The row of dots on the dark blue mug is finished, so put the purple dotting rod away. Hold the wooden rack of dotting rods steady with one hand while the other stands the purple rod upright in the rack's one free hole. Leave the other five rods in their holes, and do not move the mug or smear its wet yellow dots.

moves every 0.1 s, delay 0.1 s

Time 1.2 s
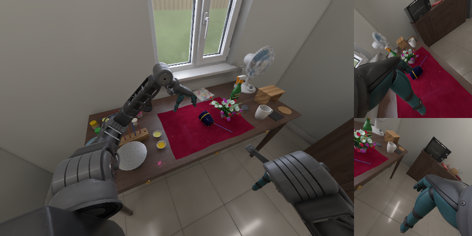C545 R578606285500600500592500540096t515488623i521606624m504606625r487607622e577576187 L511601374500600501409501459096t515512623i521394624m504394625r487393622e424611342 E567545

hold
R500497500 L500497500
R500490500e500491500 L500490500e500491500
R500482500e500482500 L500482500e500482500
R500476501e500476500 L500476500e500476501
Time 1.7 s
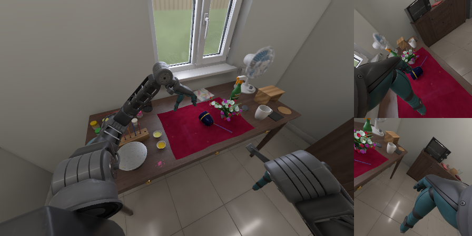C545 R578605285500600500592500540096t515488623i521606624m504606625r487607622e577575188 L511600374500600501409501460096t515512623i521394624m504394625r487393622e424610343 E567545

R500476500e500478501 L500476500e501477502
R500477500e500480501 L500478500e501479501
R500481500e500481500 L500482500e500481499
R500487500e500483499 L500487500e499484497
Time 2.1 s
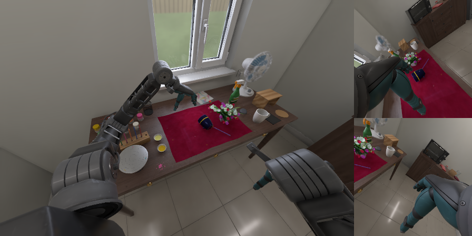C545 R578604285500600500592500540096t515488623i521606624m504606625r487607622e577575188 L511599374500600501409501459096t515512623i521394624m504394625r487393622e424610343 E567545

hold
hold
hold
R500499500
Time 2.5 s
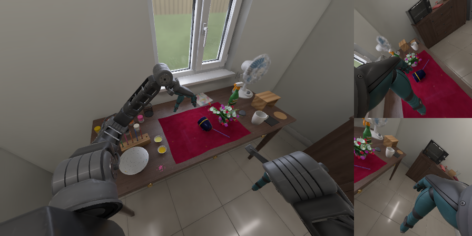C545 R578606285500600500592500540096t515488623i521606624m504606625r487607622e577576188 L511601374500600501409500459096t515512623i521394624m504394625r487393622e424611342 E567545

hold
B500500501
B500500506
B500500514
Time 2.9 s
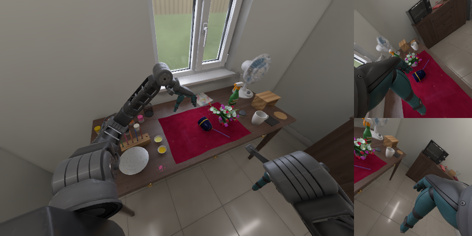C545 R578606285500600500592500540096t515488623i521606624m504606625r487607622e577576188 L511601374500600501409501459096t515512623i521394624m504394625r487393622e424611342 E567545

B500500523
B500500532
B500500540
B500500547
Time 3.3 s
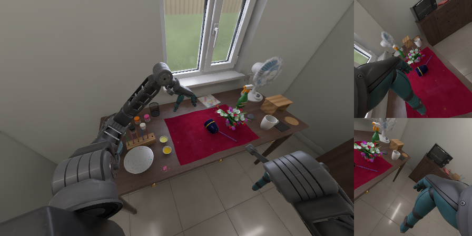C545 R578606285500600500592500540096t515488623i521606624m504606625r487607622e577576188 L511601374500600501409501459096t515512623i521394624m504394625r487393622e424611342 E567545

B500500554
B500500560
B500500566
B500500572
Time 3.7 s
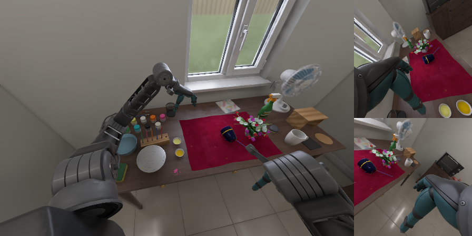C545 R578606285500600500592500540096t515488623i521606624m504606625r487607622e577576188 L511601374501600501409501459096t515512623i521394624m504394625r487393622e424611342 E567545

B500500576
B500500580
B500500582
B500500584
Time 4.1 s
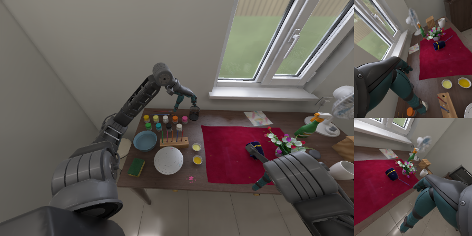C545 R578606285500600500592500540096t515488623i521606624m504606625r487607622e577576188 L511601374501600501409501459096t515512623i521394624m504394625r487393622e424611342 E567545

B500500585
B500500586
B500500585
B500500583
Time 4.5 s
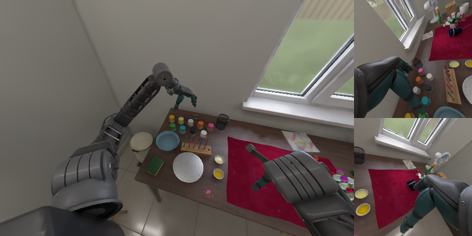C545 R578606285500600500592500540096t515488623i521606624m504606625r487607622e577576188 L511601374501600501409501459096t515512623i521394624m504394625r487393622e424611342 E567545

B500500581
B500500578
B500500573
B500500568
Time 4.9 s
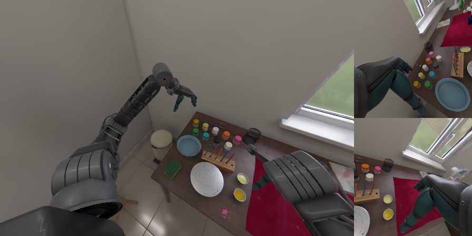C545 R578606285500600500592500540096t515488623i521606624m504606625r487607622e577576188 L511601374501600501409501459096t515512623i521394624m504394625r487393622e424611342 E567545

B500500562
B500500556
B500500549
B500500542
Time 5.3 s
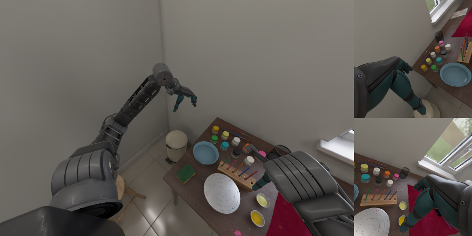C545 R578606285500600500592500540096t515488623i521606624m504606625r487607622e577576188 L511601374501600501409501460096t515512623i521394624m504394625r487393622e424611342 E567545

B500500534
B500500525
B500500517
B500500508
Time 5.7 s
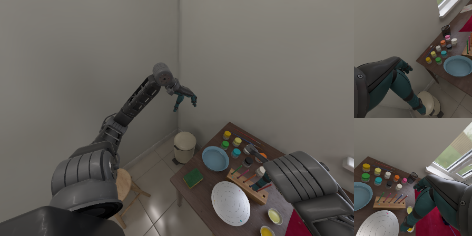C545 R578606285500600500592500540096t515488623i521606624m504606625r487607622e577576187 L511601374501600501409501460096t515512623i521394624m504394625r487393622e424611342 E567545

hold
hold
E497500
E482503
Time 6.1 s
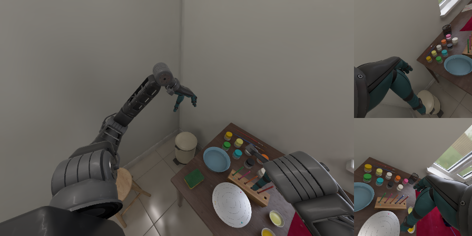C545 R578606285500600500592500540096t515488623i521606624m504606625r487607622e577576188 L511601374500600501409501459096t515512623i521394624m504394625r487393622e423611342 E567545

E457506
E425511
E394515
E368519
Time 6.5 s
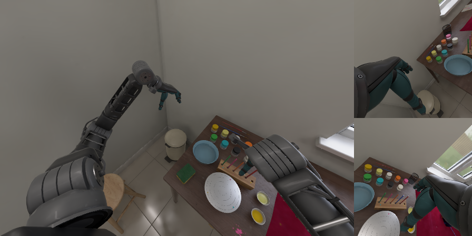C547 R562605303500600500579500562096t515488623i521606624m504606625r487607622e585575208 L475600372500600501422501438096t515512623i521394624m504394625r487393622e398610319 E552547

E349522
E338523
E337523
E346522
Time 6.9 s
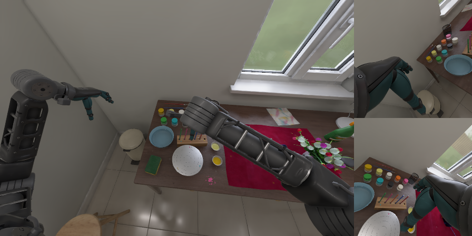C552 R505603326500600500524500597096t515488623i521606624m504606625r487607622e582573265 L395598327500600501476501403096t515512623i521394624m504394625r487393622e366608239 E515553

E363520
E388516
E419512
E452507
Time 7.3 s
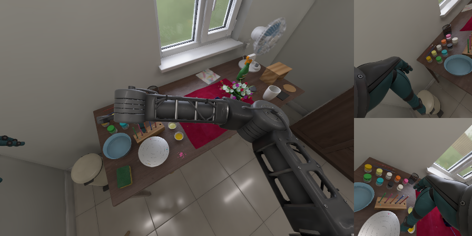C557 R458602316500600500473500596096t515488623i521606624m504606625r487607622e555572302 L362597262499600500528501404096t515512623i521394624m504394625r487393622e380607171 E485557

hold
hold
hold
hold
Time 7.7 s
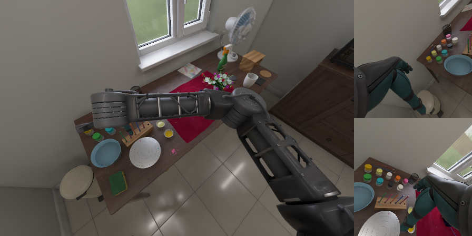C557 R452602312500600500465500594096t515488623i521606624m504606625r487607622e549572306 L360597251499600500535501406096t515512623i521394624m504394625r487393622e386607162 E480558

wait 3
Ri499500500m500491500r500498500
Ri497500500m500470494r500475500
Ri495500500m501448474r501445484
Ri495500500m502450454r502441458
Rm502471458r503463446
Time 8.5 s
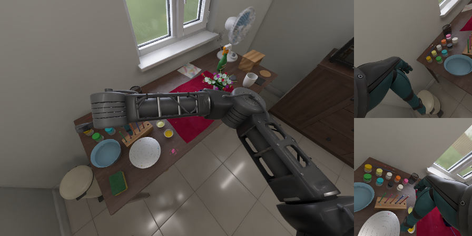C557 R452602312500600500465500594080t515488623i517605624m505561609r488563614e549572306 L360597251499600500535501406096t515512623i521394624m504394625r487393622e386607162 E480558

Rr501490465
Rr501499485
Rm500499498r500500496
Rm500500499
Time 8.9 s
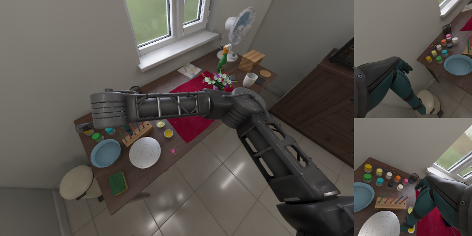C557 R452602312500600500465500594072t515488623i515605624m506544575r490541568e549572306 L360597251499600500535501406096t515512623i521394624m504394625r487393622e386607162 E480558

hold
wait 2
R505502503500501500500t500502501i500496501 L503502502t500498501i500502501m500502500r500502500
R512504506500502501500t500512502i500483499 L506504505501500501500t500493501i500508501m500501500r500506500
R524508512500503501500t500512501i500483497 L509506509502500502500t500489503i500506502m500503501
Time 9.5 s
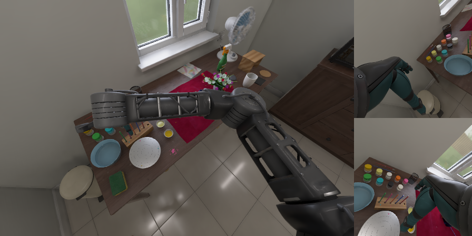C557 R453602313499600500466500594069t515489623i515602624m506544575r490540566e552573306 L360597252499600500535501406096t515511623i521396625m504395625r487395622e386608162 E480558

R534512517500504502500t500513500i500486491 L512507511502499502500t500495500i500504500m500505500r500504500
R542515521501506502500i501487484 L515509514502499502500t500496500i500504500r500505500
R547517523501507503500i501489487e549510502 L518512517503499502500t500499499i500503499m500504499r500505500
R549518525500507503500t500501497i501490493e552509499 L520514520504500502500i500502500m500505500
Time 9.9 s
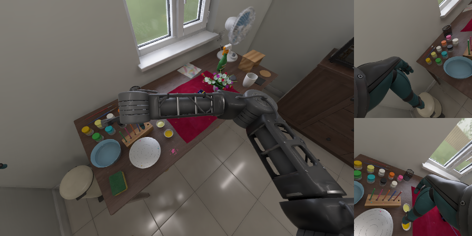C557 R468607321496600501473498596042t515504625i516578611m506544575r490540566e569577308 L365601257496600504536505407085t515502625i521404626m504400625r488402622e387609162 E480558

R550518525500506502500t500506493i501491499e551510495 L523515522504500502500t500495500i500502500m500502500
R549518525500507502500t501511485i502489500e550510492 L524515523504500502500t500479500i500511501m500506500
R548517524500507503500t501510485i501495500e550508489 L523515523505500501500t500501500i500500499m500502500
R549518525500507503500t500509489i500496500e549507486 L524516523505500500500i500497499
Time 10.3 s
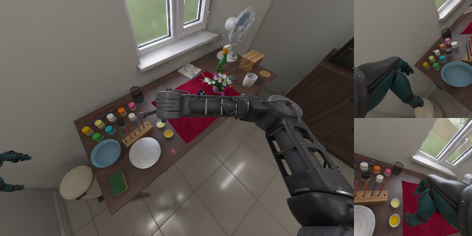C557 R488616331492600502483497598026t516514614i518566608m506544575r490540566e590582305 L375607267493599509536511407068t515490625i521411626m504405625r488404622e388612164 E480558

R549517525501507503500t501509496e545503484 L524516523505500499500
R549518525501507502500t501511499 L523516523504500497500
R548518524500507502500t500503499i500497498r500500499 L523516523504500496500
R548517524500506503500t500507497i502490495m500500497r500500497 L523516524503499494500
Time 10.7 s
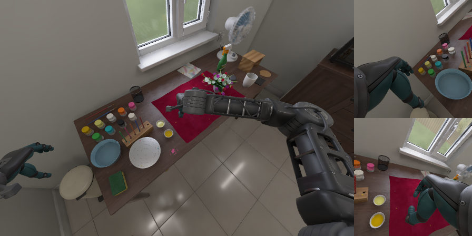C557 R509623342489599503492496600014t517525607i517564608m506544574r490540566e608583298 L384614277496599515536516408081t515501625i521405625m504405625r488404622e389614168 E480558

R549518524500506503500t500502500i500500499m500500499r500499500 L523516524503499492500
R550517525501507503500t501503500i500503501m500500501r500500501 L522516524502499491500
R549517525501507503500t501501500i500502501m500500501r500500501e529495478 L522516523502499490500
R548518525501507503500t500501500i499502501m500500501e525493480 L522515523502497488500
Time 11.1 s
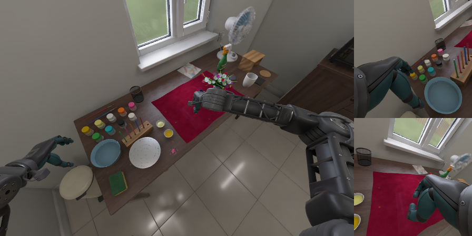C557 R529630353485599505502495600010t517529606i518563607m506544574r490540566e622582289 L394621287507598519540515409081t515502625i521405625m504405625r488404622e391619176 E480558

R549518525500507503500 L523516523501496487500
R549517524500507503500 L522517523501496487500
R549517524501507503500 L521517522501496487500
R548518524501507503500 L520518521501495488500
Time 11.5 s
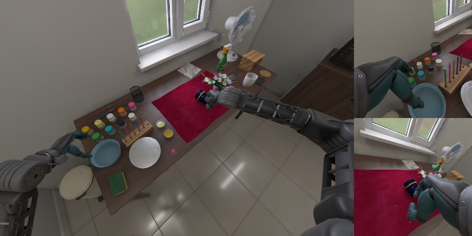C557 R549637363481598507512496599010t517529606i518564607m506544574r490540566e630580281 L404627297524595522546509412081t515502625i521405625m504405625r488404622e397627184 E480558

R549517525501507503500 L520518520500495489500
R549517525501507503500 L519520518500496491500
R549517524500507503500 L518521515500498494500
R548517524500507503500 L517523512500499497500
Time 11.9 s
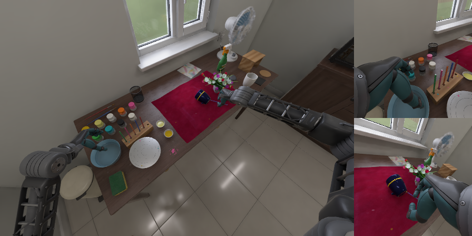C557 R570645374478597509522496597010t517529606i518564607m506544574r490540566e634580277 L413635305536590524553501415081t515502625i521405625m504405625r488404622e403632190 E480558

R548518524501507503500 L516523511500499498500
R545519524501506502500e498502502 L516523511
R540522523501506502500e495503505 L515523509
R528526521501505502500 L513521508
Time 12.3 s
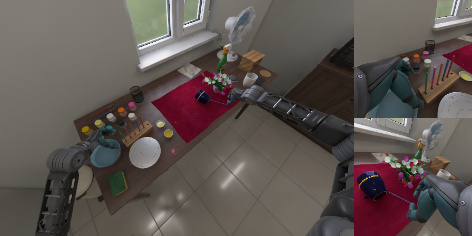C557 R589653384475596512531496595010t517529606i518564607m506544574r490540566e633581278 L419645310538589524553500415081t515502625i521405625m504405625r488404622e408636192 E480558

R516532517 L511519507
R504534514500502500500 L509515505
R496531511 L508512504
R494524507 L506509503
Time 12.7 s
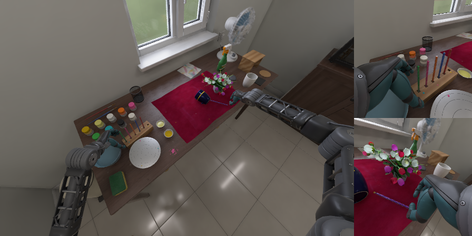C557 R595666391474596513535497594010t517529606i518564607m506544574r490540566e627588283 L424652313538589524553500415081t515502625i521405625m504405625r488404622e412638193 E480558

R496515504501500500500 L504506502
R499507502 L502503501
R500503501 L501502501
hold
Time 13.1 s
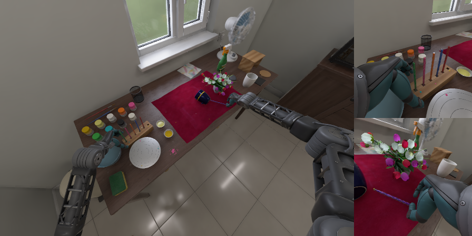C557 R593671393474596514535496594010t517529606i518564607m506544574r490540566e625590284 L426655313538589524553500415081t515502625i521405625m504405625r488404622e413638193 E480558

hold
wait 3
R499499501 L499500500
hold
hold
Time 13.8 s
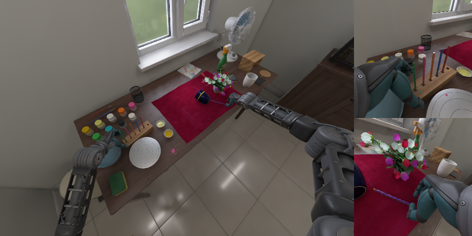C557 R593671393474596514535496594010t517529606i518564607m506544574r490540566e625590284 L425655314538589524553500415081t515502625i521405625m504405625r488404622e413638193 E480558

hold
R500501499
R500502499
R500502499
R499503499
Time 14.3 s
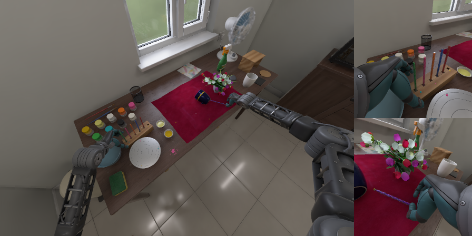C557 R593672393474596514535496594010t517529606i518564607m506544574r490540566e625591284 L425655314538589524553500415081t515502625i521405625m504405625r488404622e413638193 E480558

R499503499
R499504499
R500505500
R500505500
